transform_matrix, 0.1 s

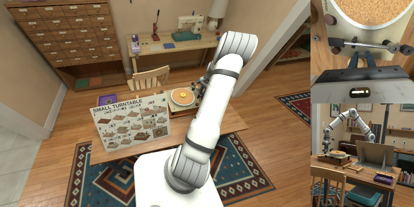R 534 -330 904, 0 0 -100, 97 25 0, 24. Base. Head -11 51. Camera -2 136 1546, 61 -11 -78, -18 -98 0
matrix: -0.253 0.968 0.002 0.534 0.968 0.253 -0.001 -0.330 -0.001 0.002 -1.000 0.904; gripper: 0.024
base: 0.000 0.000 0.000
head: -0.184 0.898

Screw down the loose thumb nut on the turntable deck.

matrix: -0.191 0.982 0.003 0.534 0.982 0.191 -0.001 -0.330 -0.002 0.003 -1.000 0.904; gripper: 0.017
